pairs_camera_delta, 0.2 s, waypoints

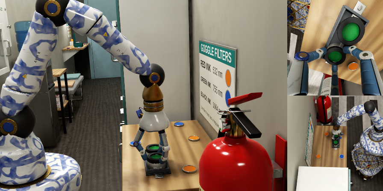R 38 186 989, 5 97 23, 100 -5 -1, 51, tips 0 -33 146, 30 13 146, -31 16 146. Camera 461, -5 -97 -24

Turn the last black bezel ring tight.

position x=+0 y=+0 z=+0 rotation rx=+1.3 ry=+27.6 rz=+6.6 grip=-15 thumb thumb_x=+0 thumb_y=+14 thumb_z=-5 index index_x=-21 index_y=-3 index_z=-6 middle middle_x=+19 middle_y=-14 middle_z=-8
